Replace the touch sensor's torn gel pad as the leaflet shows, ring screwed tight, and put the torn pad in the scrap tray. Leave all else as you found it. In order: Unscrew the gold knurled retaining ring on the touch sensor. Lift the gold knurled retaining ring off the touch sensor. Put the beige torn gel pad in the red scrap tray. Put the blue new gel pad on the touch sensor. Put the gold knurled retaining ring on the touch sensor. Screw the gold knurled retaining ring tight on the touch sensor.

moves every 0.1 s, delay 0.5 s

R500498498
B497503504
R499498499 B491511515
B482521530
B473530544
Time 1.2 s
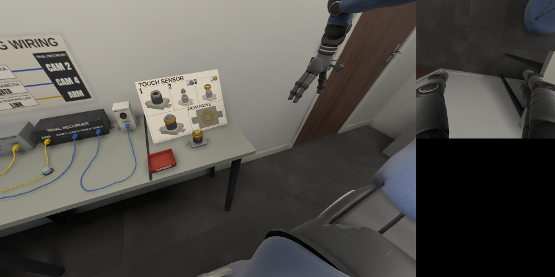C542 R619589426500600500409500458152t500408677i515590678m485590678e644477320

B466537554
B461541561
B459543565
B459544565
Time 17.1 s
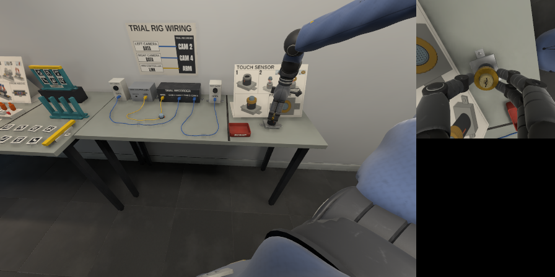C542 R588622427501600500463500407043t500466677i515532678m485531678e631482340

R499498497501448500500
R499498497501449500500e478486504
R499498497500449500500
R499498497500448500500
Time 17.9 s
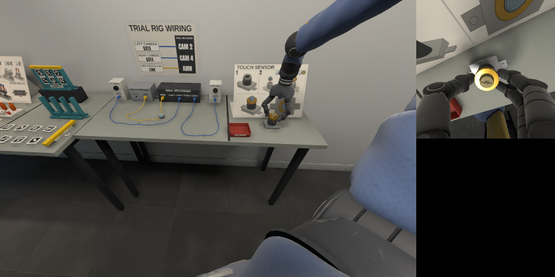C542 R587621427500600500592500461043t500467677i515533678m485532678e615466340

R500498498500474501500t500506499i500495499m500495499e523515501
R500499499500491501500t500499500i500499500m500499500e521515501
R499498499500503500500t500498500i500501500m500501500e519515502
R498498499500510500500t500498500i500503500m500503500e519515502
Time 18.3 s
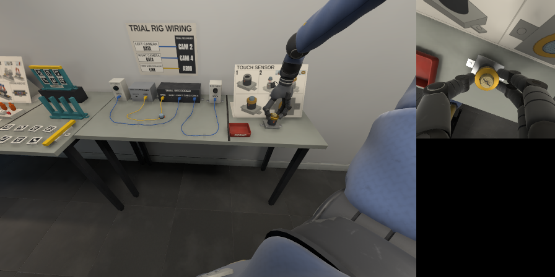C542 R587621427500600500596500529043t500468677i515533678m485533678e604460341

R499499499500519500500t500497500i500504500m500504500
R500499499500530500500t500494500i500506500m500505500
R500498499500540500500i500503500
R499498499500546500500m500502500
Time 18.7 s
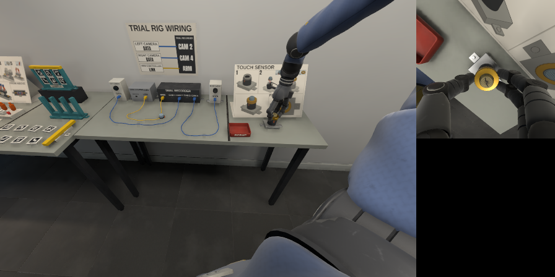C542 R587621427499600500577501564045t500466677i515533678m485533678e609462340

R500499499499549500500
R500498500499550500500
R500498500500551499500
R499498499500550499500
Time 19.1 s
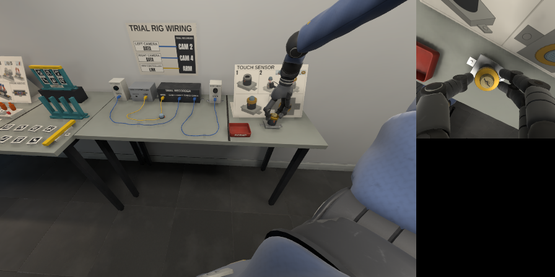C542 R588621427499600501594501533054t500462677i515539678m485538678e617467340

R499498499500549500500
R499498499500546500500
R500499498499543500500
R499499499499544500500e505511504
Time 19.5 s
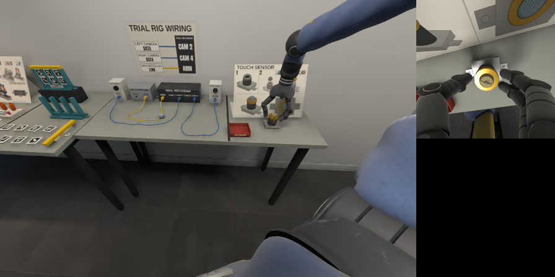C542 R587621427499600500595501469057t500460677i515539678m485539678e625474339

R500499499500548500500
R500497499500550500500
R500498499500550500500
R500499499499550500500
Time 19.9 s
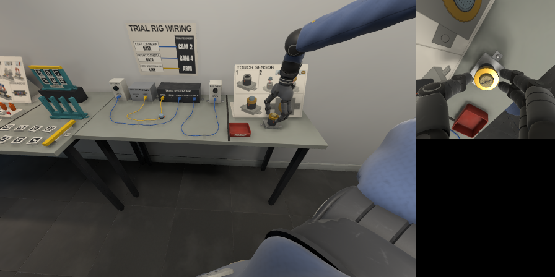C542 R588621427500600501549501413057t500460677i515539678m485539678e632482339

R500499498499550500500
R500498498499550500500
R499498498500549500500
R499499498500548499500
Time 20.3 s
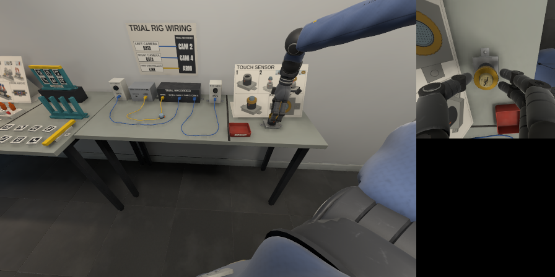C542 R588621427500600500471501404057t500460677i515539678m485539678e637487339

R500499498499548500500
R500498499499548500500
R500498499500548500500
R499498498500547500500t500503500i500498500m500497500
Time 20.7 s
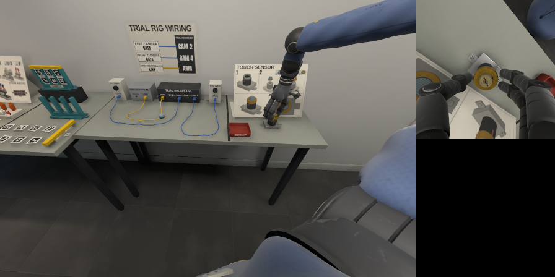C542 R588621427500600500413500450057t500460677i515539678m485539678e641494340

R499498498500542500500t500511500i500489500m500489500e499500502
R499498498500536500500t500513500i500488500m500487500e495494502
R499498498500522500500t500501500i500498500m500498500
R499498498500506500500t500504498i500501499m500500499
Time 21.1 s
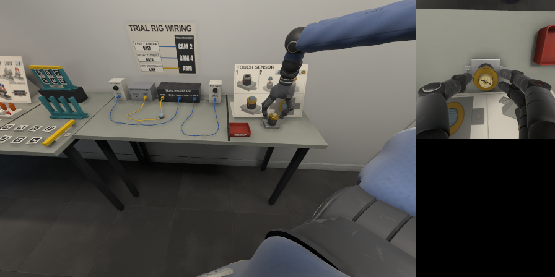C542 R588621427500600499402500520057t500460677i515539678m485539678e644500340

R499499499500498500500t500509497i500497499m500496498
R499498499500496500500t500512496i500493498m500493497
R499498499500486500500m500493498
R499498499500471500500t500513497i500492498m500491498
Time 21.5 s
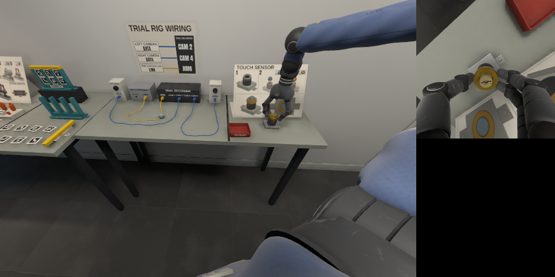C542 R588621427500600500430501572044t500465678i515532678m485532679e645501340

R499497499500460500500
R499497499501454500500
R499497499501451500500
R499497499500450500500
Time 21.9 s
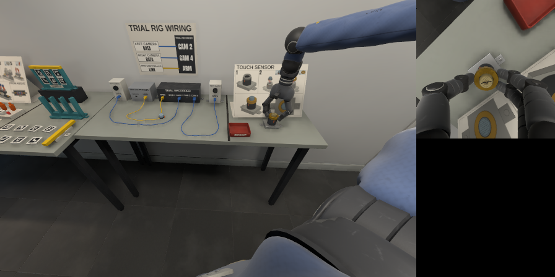C542 R588621427500600499428501569043t500466676i515532678m485532678e645501340

R498497499500450500500
R498498499501451500500
R498498499501452500500
R499498499500455500500
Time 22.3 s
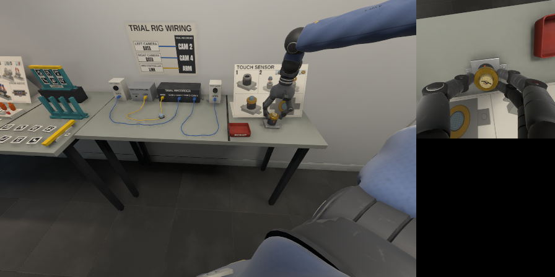C542 R588621427501600499401501515043t500466677i515532677m485532678e642496340

R499498499500457500500
R498498499500456500500e496496501
R498498499501453500500
R499498499501451501500
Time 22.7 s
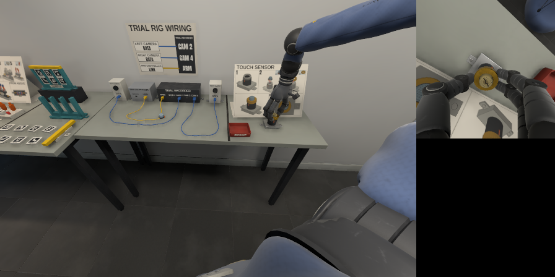C542 R588621427501600500413501451043t500466677i515531677m485531678e637489340

R498498498500451500500
R498498498500451500500
R498498498501451500500
R499498498501451500500
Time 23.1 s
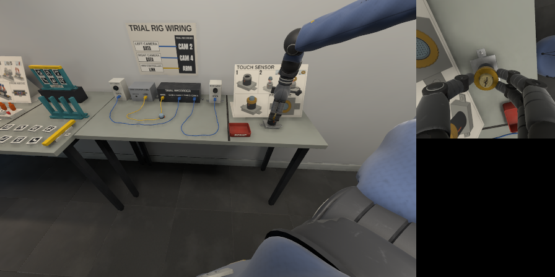C542 R588621427501600500471500404042t500466677i515531677m485531678e633484340

R499498498500450500500
R499498498500449500500
R499498498501448501500
R499498497501448501500
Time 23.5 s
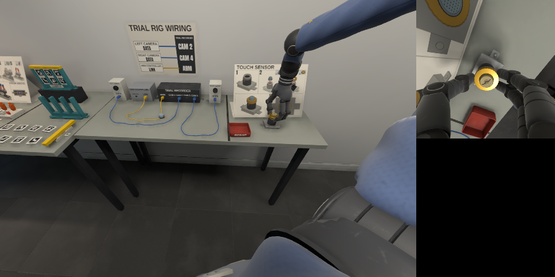C542 R588621427501600500544500410042t500467677i515532677m485532678e628477340

R499498498501449500500
R499498498500449500500
R499498498500454500500e491498505
R500498498500462501500e509508502
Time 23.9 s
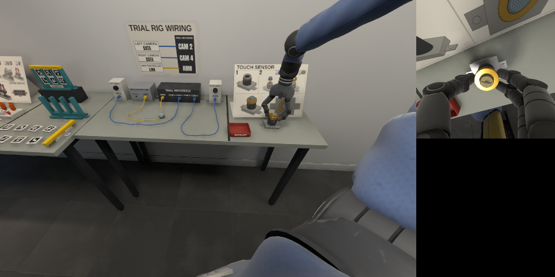C542 R587621427500600500594500466042t500467677i515532677m485532678e620470340

R500498498501476501500
hold
R499498499500499500500
hold
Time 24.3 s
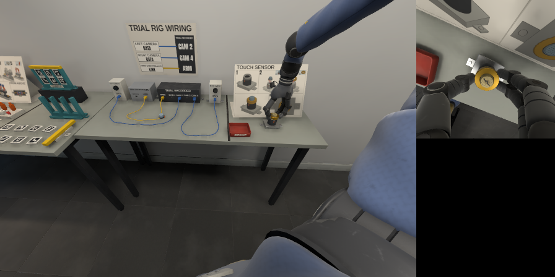C542 R587621427500600500591500541042t500468677i515533678m485533678e610463340

Rt500510497m500491498
R499498499500501500500t500504499i500496499m500496499
R499498499500503500500t500499500i500501500m500501500
R499498499500507500500t500498500i500502500m500502500
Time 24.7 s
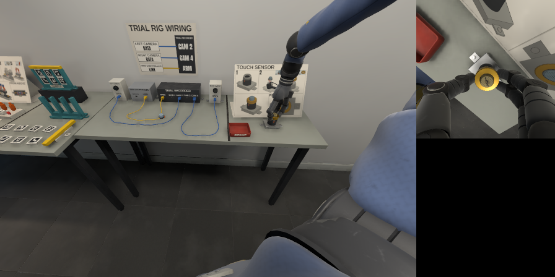C542 R587621427499600501576500565042t500468677i515533678m485533678e611463340

R500498499500511500500t500497500i500503500m500503500
R500499499500520500500t500496500i500504500m500503500
R499498499500532500500t500494500i500505500m500504500
R500498500500541500500i500503500
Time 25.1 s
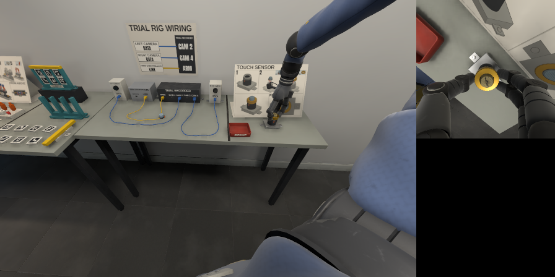C542 R587621427500600500576500565044t500467677i515533678m485533678e611463340

R500498500500547500500
R499498499500549500500t500499500
R499498499500550500500
R500498499500550500500
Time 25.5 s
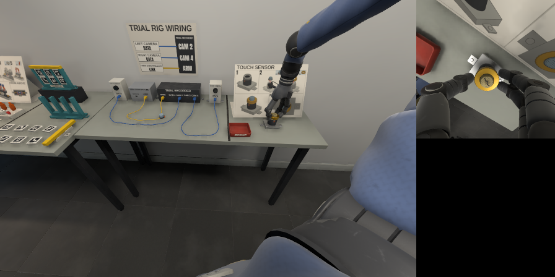C542 R588621427500600500590500544051t500463677i515537678m485537678e614465340

R500497499499550500500
R499498499499550500500
R499498499500550500500
R500498499500550500500
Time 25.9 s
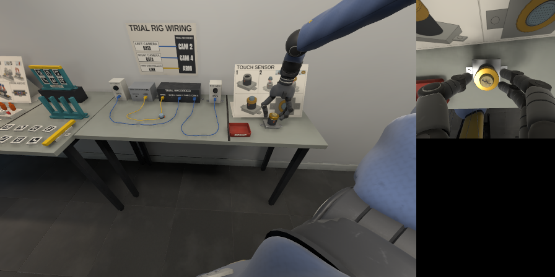C542 R587621427500600501597500474057t500459677i515539678m485539678e623471339

R500498499499550500500
R500498499499550500500
R500498499500550499500
R500498499500550499500
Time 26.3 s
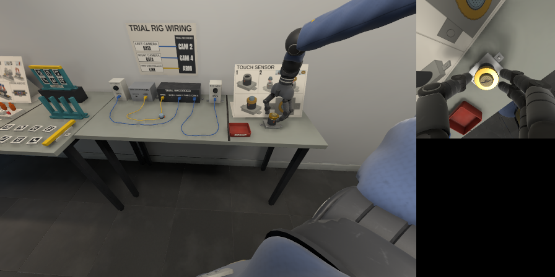C542 R587621427500600501552501415057t500459677i515539678m485539678e630479339

R499498498499550500500
R500498498499549500500
R500498499500549500500
R500498499500548500500
